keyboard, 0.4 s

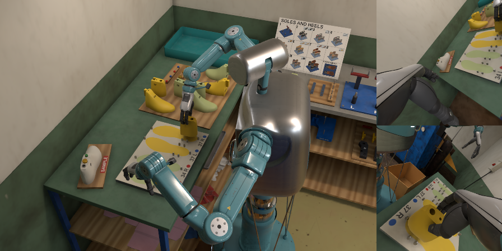R -39 1304 1477, 1 100 0, -38 0 -92, 34, tips 16 23 125, 21 72 125, 5 72 125. L -208 1147 942, 0 100 0, 74 0 -68, 96, tips 15 12 123, 21 -106 124, 4 -106 125. Base. Camera 2246, -2 67 74, 100 3 0

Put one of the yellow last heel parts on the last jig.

R> f2 x15
